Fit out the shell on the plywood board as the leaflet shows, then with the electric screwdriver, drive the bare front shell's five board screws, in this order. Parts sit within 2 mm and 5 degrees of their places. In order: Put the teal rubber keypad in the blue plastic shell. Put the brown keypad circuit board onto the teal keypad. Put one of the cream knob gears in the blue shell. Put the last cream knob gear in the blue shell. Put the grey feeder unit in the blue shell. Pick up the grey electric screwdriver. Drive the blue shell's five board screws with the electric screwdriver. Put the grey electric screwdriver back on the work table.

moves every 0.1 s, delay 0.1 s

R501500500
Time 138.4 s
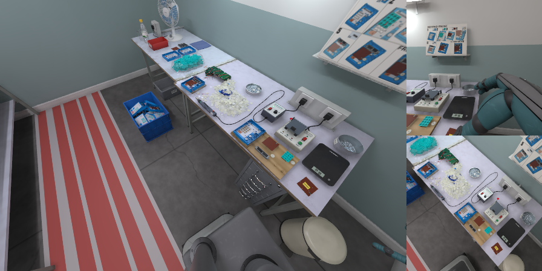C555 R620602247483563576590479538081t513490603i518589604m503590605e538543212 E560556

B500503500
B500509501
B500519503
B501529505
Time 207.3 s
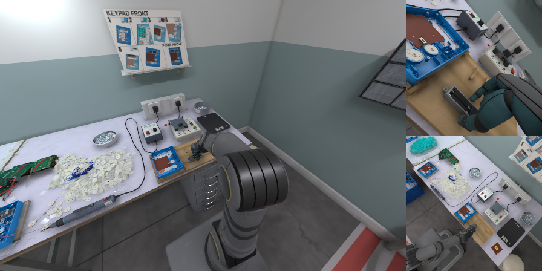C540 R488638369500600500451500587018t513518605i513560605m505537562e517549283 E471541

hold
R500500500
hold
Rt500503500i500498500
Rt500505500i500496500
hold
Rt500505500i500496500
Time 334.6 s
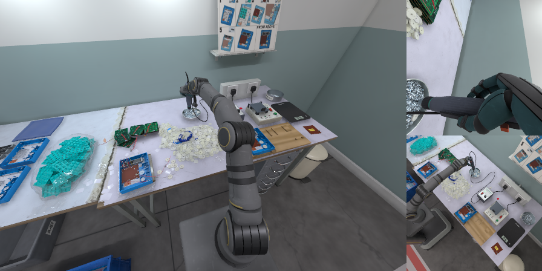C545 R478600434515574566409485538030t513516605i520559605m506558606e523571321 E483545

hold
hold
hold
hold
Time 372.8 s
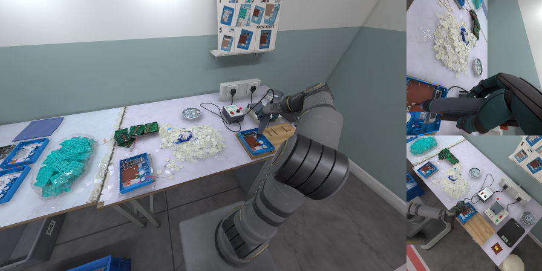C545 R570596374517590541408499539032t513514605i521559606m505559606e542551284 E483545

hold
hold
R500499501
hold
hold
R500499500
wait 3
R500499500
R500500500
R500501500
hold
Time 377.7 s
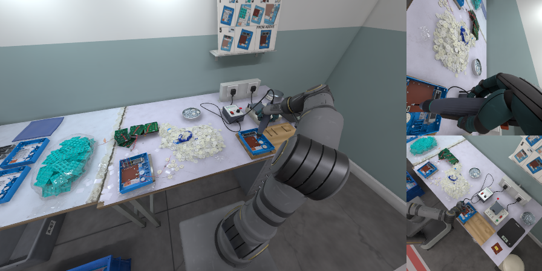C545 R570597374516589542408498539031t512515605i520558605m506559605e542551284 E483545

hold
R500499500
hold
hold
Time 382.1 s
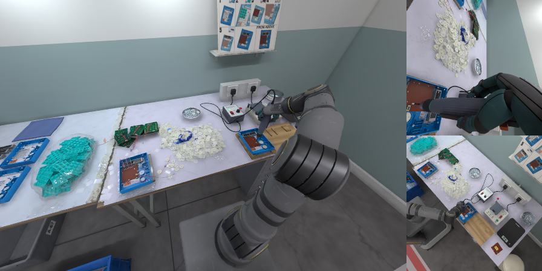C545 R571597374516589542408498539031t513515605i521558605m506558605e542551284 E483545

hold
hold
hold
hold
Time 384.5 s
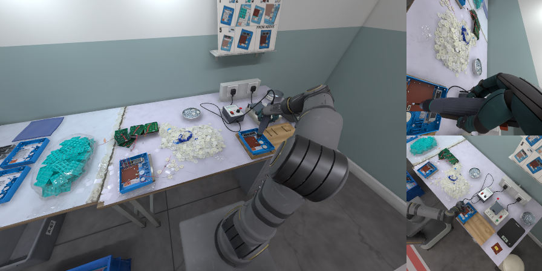C545 R570597373517589543408499539031t513515605i521558605m506558605e541550283 E483545

R500506500
R500506500
hold
hold
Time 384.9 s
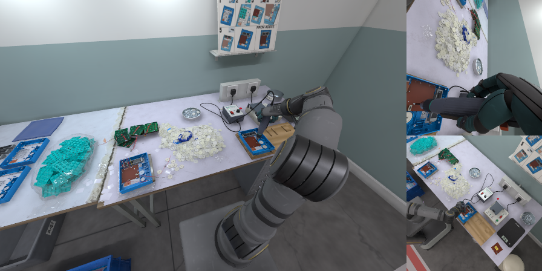C545 R570598373517588543408499539030t513515605i521558605m506558605e541550283 E483545

hold
hold
hold
hold
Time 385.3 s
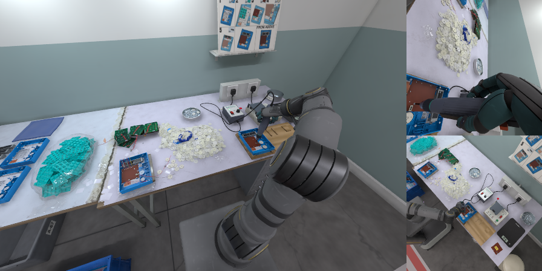C545 R570599373517589543408499539030t513515605i521558605m506558605e541550283 E483545

hold
hold
hold
hold
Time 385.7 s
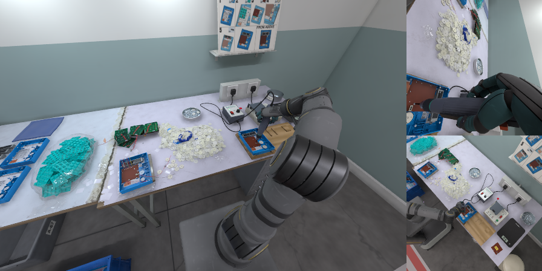C545 R570599373517589543408499539030t514515605i521558605m506558605e541550283 E483545

hold
hold
hold
hold
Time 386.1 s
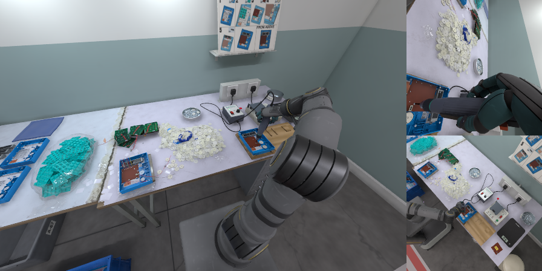C545 R570599373517589543408499539030t514515605i521558605m506558605e541550283 E483545

hold
hold
hold
hold
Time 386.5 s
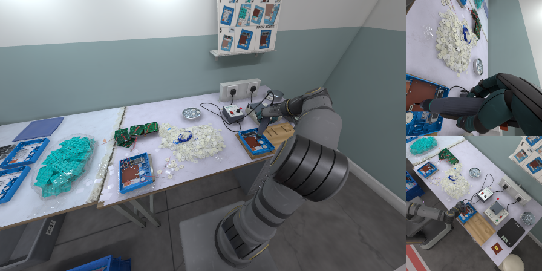C545 R570599373517589543408499539030t514515605i521558605m506558605e541550283 E483545

hold
hold
hold
hold
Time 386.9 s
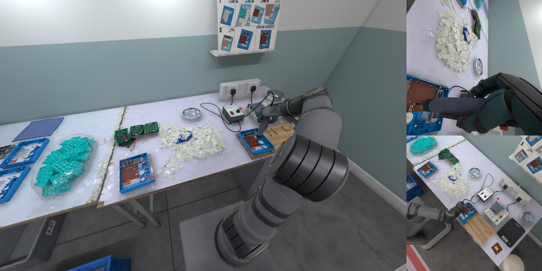C545 R570599373517589543408499539030t514515605i521558605m506558605e541550283 E483545

hold
hold
hold
hold
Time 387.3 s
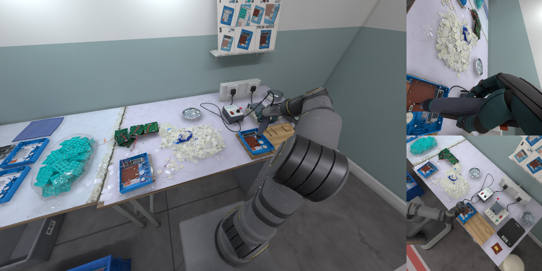C545 R570599373517589543408499539030t514515605i521558605m506558605e541550283 E483545

hold
hold
hold
hold
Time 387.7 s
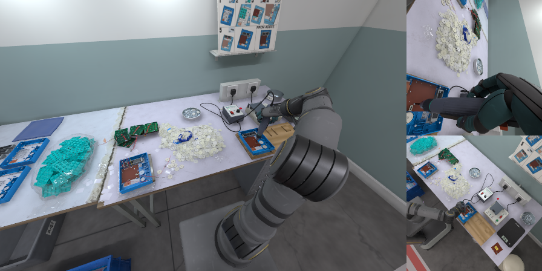C545 R570599373517589543408499539030t514515605i521558605m506558605e541550283 E483545

hold
hold
hold
Rt500521495i498490498
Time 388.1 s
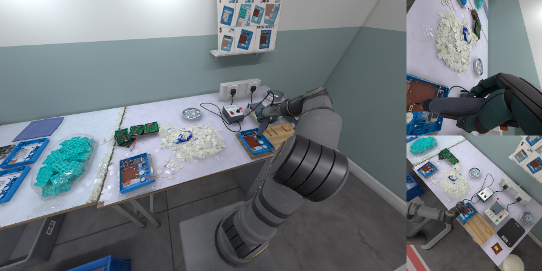C545 R570599373517589543408499539030t514515605i521558605m506558605e541550283 E483545

hold
hold
hold
hold
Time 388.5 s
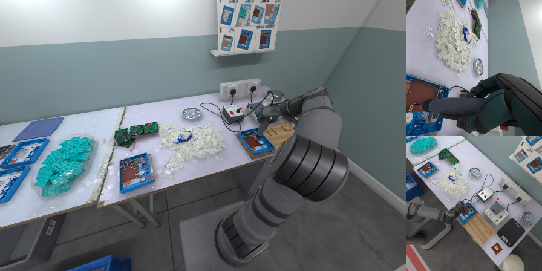C545 R570599373517589543408499539030t513515605i521558606m506558605e541550283 E483545

hold
hold
hold
R499501501
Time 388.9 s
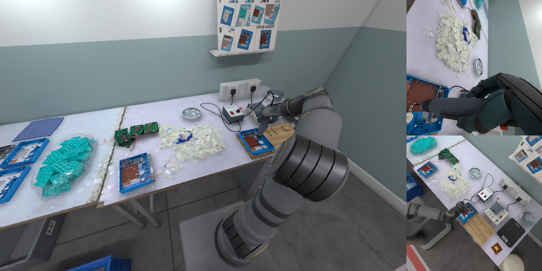C545 R570599373517589543408499539030t513515605i521558606m506558605e541550283 E483545

hold
R499501501
R500501501
R500501501
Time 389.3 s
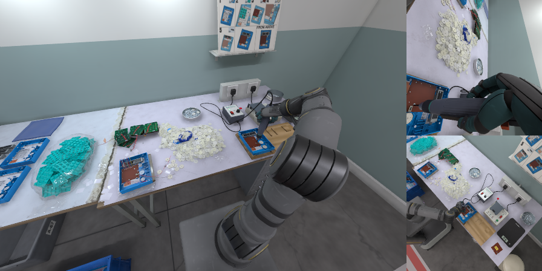C545 R570599374517589543408499539030t512515605i521558606m506558605e541550283 E483545

hold
hold
hold
Rt503521495
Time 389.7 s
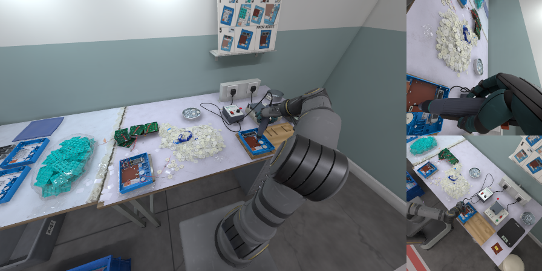C545 R570599374517589543408499539030t512515605i521558606m506558605e541550283 E483545

hold
hold
hold
hold
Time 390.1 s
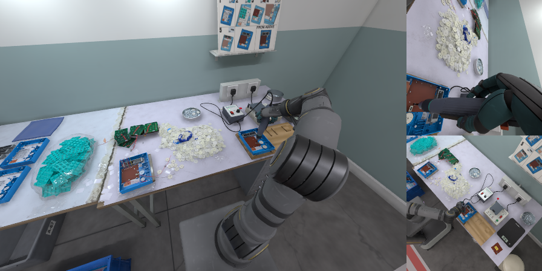C545 R570599374517589543408499539031t513515605i521558606m506558605e541550283 E483545

hold
hold
hold
hold
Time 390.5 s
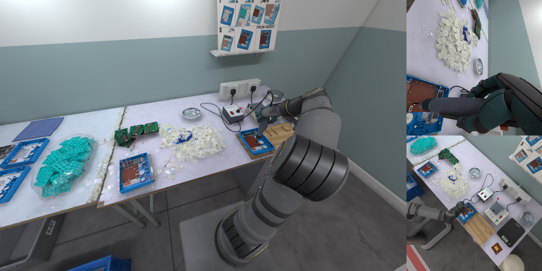C545 R570599374517589543408499539031t513515605i521558606m506558605e541550283 E483545

hold
hold
hold
hold
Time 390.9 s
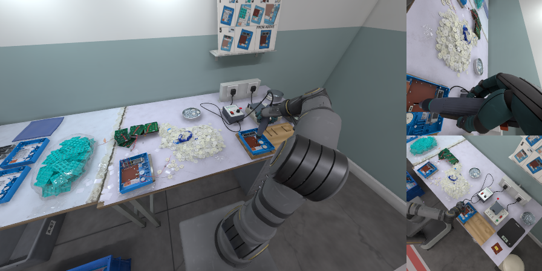C545 R570599374517589543408499539031t513515605i521558606m506558605e541550283 E483545

R500498501
R500496501
R500494500
R500494500
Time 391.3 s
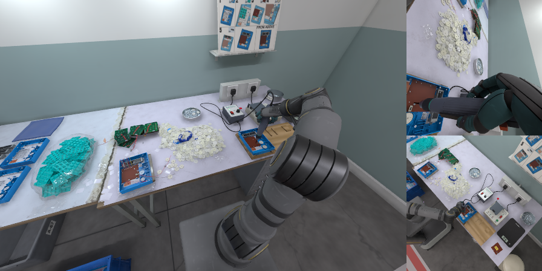C545 R570599374517589543408499539031t514515605i521558606m506558605e541550283 E483545

hold
hold
R499498500
hold
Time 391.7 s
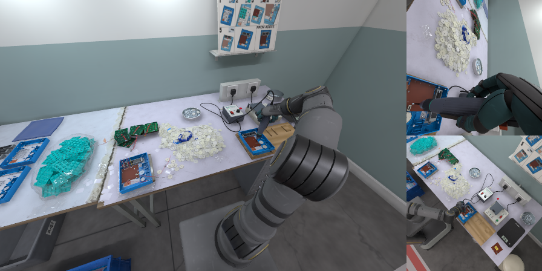C545 R570598374517589543408499539031t514515605i521558606m506558605e541550283 E483545

hold
hold
hold
Rt500521495
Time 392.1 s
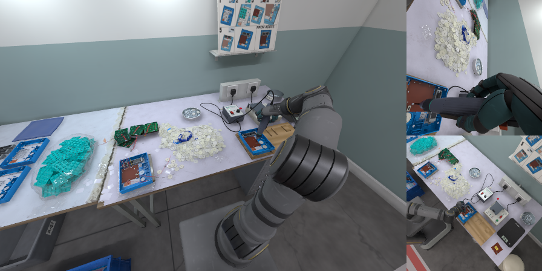C545 R570598374517589543408499539031t514515605i521558606m506558605e541550283 E483545

hold
hold
hold
hold
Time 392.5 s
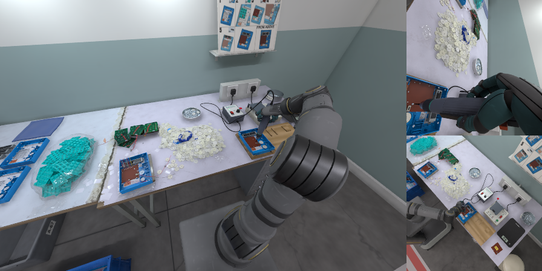C545 R570598374517589543408499539031t514515605i521558606m506558605e541550283 E483545

hold
hold
hold
hold
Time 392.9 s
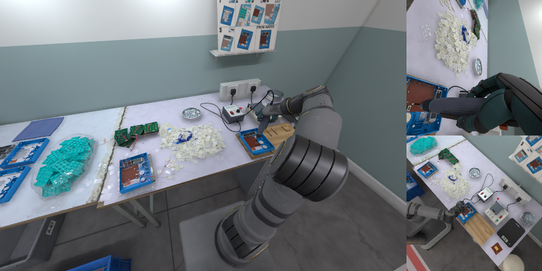C545 R570598374517589543408499539031t514515605i521558606m506558605e541550283 E483545

hold
R501499500
hold
hold
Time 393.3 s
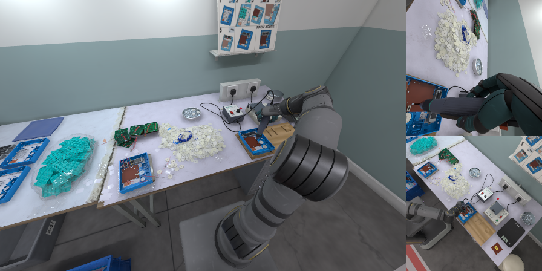C545 R570598374517589543408499539031t514515605i521558606m506558605e541550283 E483545

hold
hold
hold
hold
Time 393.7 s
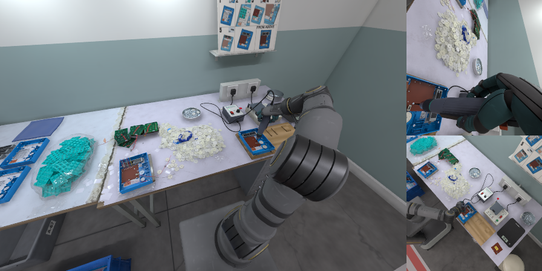C545 R570598374517589543408499539031t514515605i521558606m506558605e541550283 E483545

hold
hold
R500502500
R500505500
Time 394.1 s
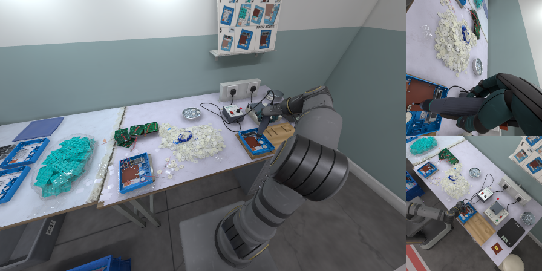C545 R570598374517589543408499539031t514515605i521558606m506558605e541550283 E483545

R500505500t499521495
hold
hold
hold
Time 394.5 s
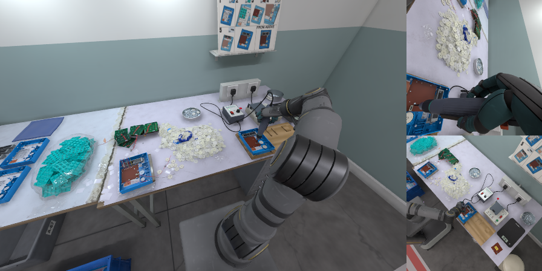C545 R570599374517589543408499539030t512515605i521558606m506558605e541550283 E483545

hold
hold
hold
hold
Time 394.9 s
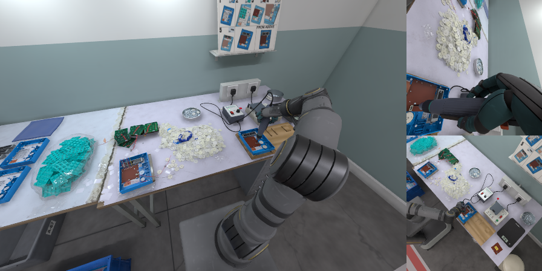C545 R570599374517589543408499539030t512515605i521558606m506558605e541550283 E483545

hold
hold
Rt502521495
hold
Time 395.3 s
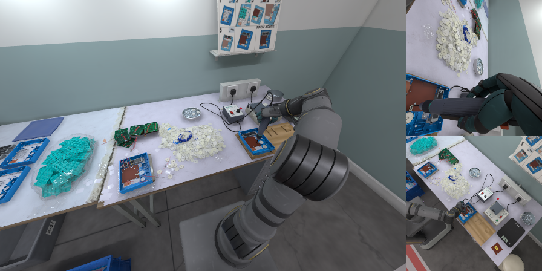C545 R570599374517589543408499539030t512515605i521558606m506558605e541550283 E483545

hold
hold
hold
hold
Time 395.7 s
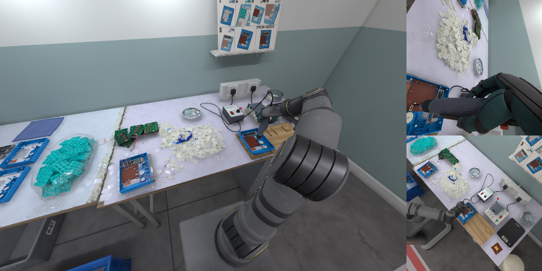C545 R570599374517589543408499539030t513515605i521558606m506558605e541550283 E483545

R499498500
R500496500t501519495m500490496
R500495500t501518496i498491498m500491497
R500494500
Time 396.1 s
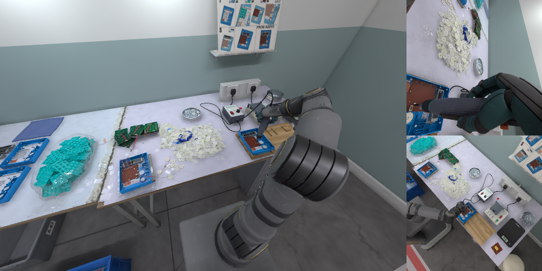C545 R570599374517589543408499539031t513515605i521558606m506558605e541550283 E483545

Rt501517497i498492498m499492497
hold
Rt501516497
hold
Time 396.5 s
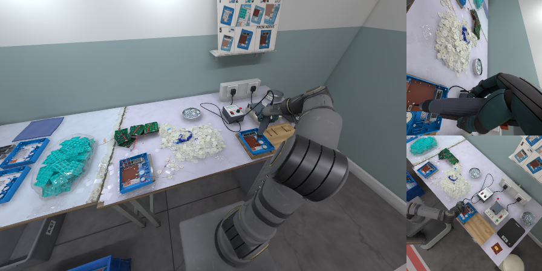C545 R570598374517589543408499539031t513515605i520558606m505558606e541550283 E483545

hold
hold
hold
hold
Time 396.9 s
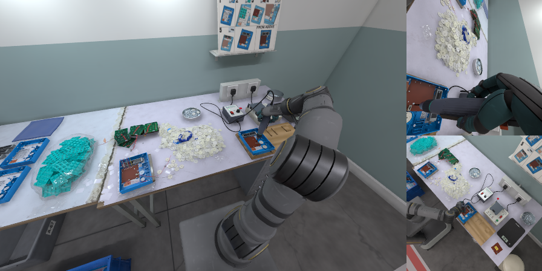C545 R570598374517589543408499539031t513515605i520558606m505558606e541550283 E483545

hold
hold
hold
hold
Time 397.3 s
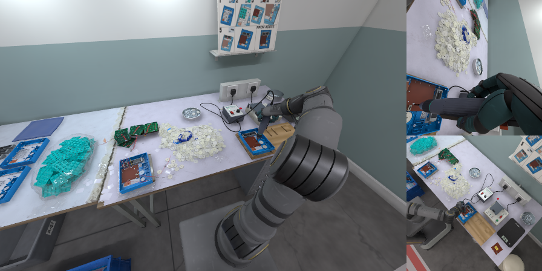C545 R570598374517589543408499539031t513515605i520558606m505558606e541550283 E483545

hold
hold
hold
hold
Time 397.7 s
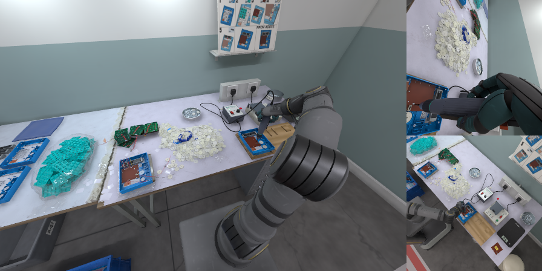C545 R570598374517589543408499539031t513515605i520558606m505558606e541550283 E483545

hold
R499499500
R498499500
hold
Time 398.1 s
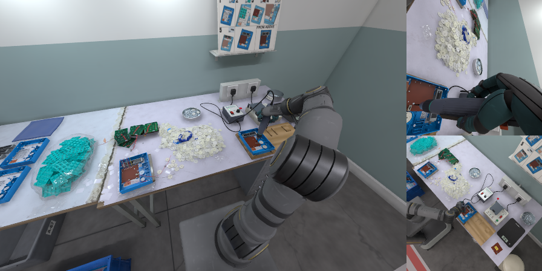C545 R570598374517589543408499539031t513515605i520558606m505558606e541550283 E483545

hold
hold
hold
hold
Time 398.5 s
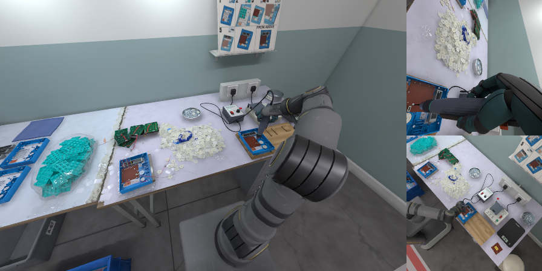C545 R570598374517589543408499539031t513515605i520558606m505558606e541550283 E483545

hold
hold
hold
R499500500
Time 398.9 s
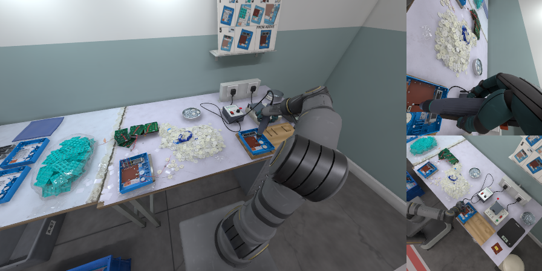C545 R570598374517589543408499539031t513515605i520558606m505558606e541550283 E483545

R499501500
hold
R500501501
hold
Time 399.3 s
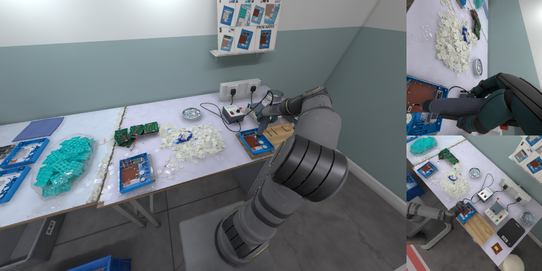C545 R570598374517589543408499539031t513515605i520558606m505558606e541550283 E483545

R500501500
hold
R500501500t500515497
hold
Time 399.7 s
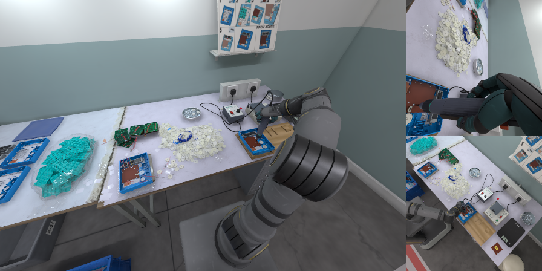C545 R570599374517589543408499539031t513515605i520558606m505558606e541550283 E483545

hold
hold
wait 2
Rt501513498i499494499m500494498
Rt500511498i499495499m500495498
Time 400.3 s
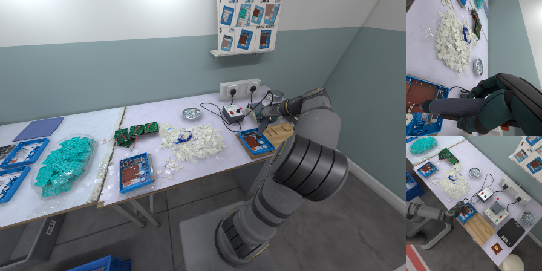C545 R570599374517589543408499539031t512514605i520558606m505558605e541550283 E483545

Rt500510499m500496499
Rt500509499i499496499
R500501500502500499500t501509499
R500501500504500498500t501509499m500496499
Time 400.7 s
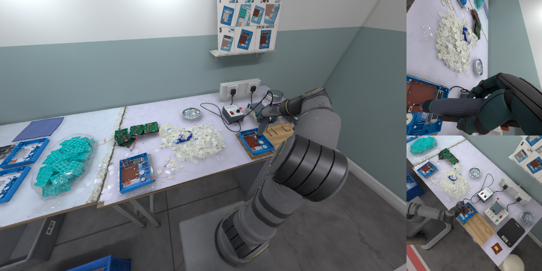C545 R570599374517589543408499539033t512513605i520558606m505559606e541550283 E483545

R500501499506500497500t501508499i499496499
R499501500506500497500
R499501500505500498500i500497499m501497499
R500501500504500498500
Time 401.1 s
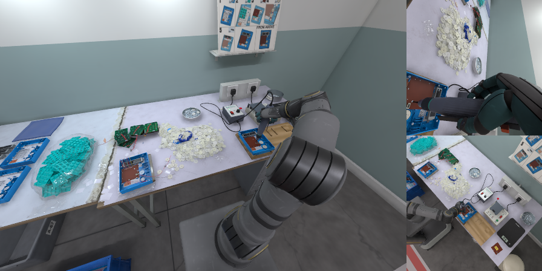C545 R570599374520585549408499539033t512513605i520559605m505559606e539550281 E483545

hold
Rm500496499
Rt501507499
hold
hold
